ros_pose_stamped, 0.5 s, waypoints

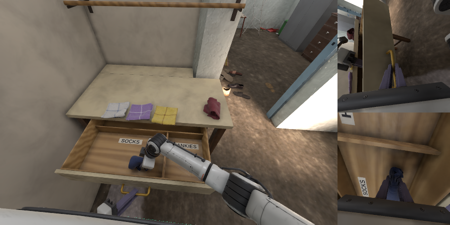R 379 169 665, 0 37 -93, -100 0 0, 28. L 239 177 658, 73 -41 -55, -61 -1 -79, 11. Base. Head 6 49. Camera 149 7 1355, 66 7 -75, 10 -100 0
right_pose: {position: {x: 0.3791, y: 0.1685, z: 0.6648}, orientation: {x: -0.695, y: 0.694, z: 0.134, w: 0.133}}
right_gripper: {position: 0.0279}
left_pose: {position: {x: 0.2393, y: 0.1769, z: 0.6579}, orientation: {x: -0.556, y: 0.683, z: -0.442, w: 0.171}}
left_gripper: {position: 0.0107}
base: {forward: 0.0000, left: 0.0000, turn_left: 0.000}
head: {pan: 0.099, tilt: 0.850}

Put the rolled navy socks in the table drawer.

right_pose: {position: {x: 0.3797, y: 0.1688, z: 0.6637}, orientation: {x: -0.695, y: 0.694, z: 0.134, w: 0.134}}
right_gripper: {position: 0.0360}
left_pose: {position: {x: 0.2298, y: 0.1807, z: 0.6589}, orientation: {x: -0.556, y: 0.685, z: -0.439, w: 0.169}}
left_gripper: {position: 0.0000}
